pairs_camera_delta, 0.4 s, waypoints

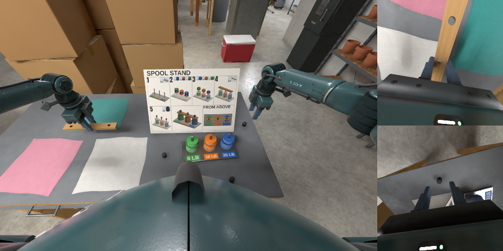R 307 -60 683, 1 63 78, 1 78 -63, 45. L -423 -1 624, 0 64 77, -5 -77 64, 29. Base. Head 0 50. Camera 1389, 0 -64 -77

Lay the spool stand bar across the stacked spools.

R: position x=-6 y=+9 z=+12 | L: position x=+155 y=+1 z=-55 rotation rx=+0.0 ry=-2.3 rz=-2.3 grip=-7 | head pan=+0.0 tilt=-0.2
